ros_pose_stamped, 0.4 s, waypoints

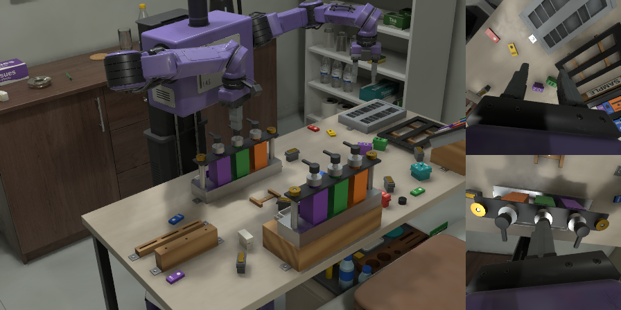R 304 -114 199, 1 0 -100, 15 -99 0, 0. L 398 421 202, 0 0 -100, 84 54 0, 50. Base. Camera 1383 -1218 926, -62 62 -47, 72 69 -5
right_pose: {position: {x: 0.3041, y: -0.1140, z: 0.1986}, orientation: {x: 0.997, y: 0.077, z: 0.004, w: 0.000}}
right_gripper: {position: 0.0000}
left_pose: {position: {x: 0.3980, y: 0.4210, z: 0.2017}, orientation: {x: -0.478, y: -0.879, z: -0.001, w: 0.000}}
left_gripper: {position: 0.0501}
base: {forward: 0.0000, left: 0.0000, turn_left: 0.000}

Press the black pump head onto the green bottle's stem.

right_pose: {position: {x: 0.3043, y: -0.1149, z: 0.1842}, orientation: {x: 0.997, y: 0.077, z: 0.000, w: 0.001}}
left_pose: {position: {x: 0.3989, y: 0.4206, z: 0.2013}, orientation: {x: -0.478, y: -0.879, z: -0.001, w: 0.001}}
base: {forward: -0.0001, left: 0.0000, turn_left: 0.000}
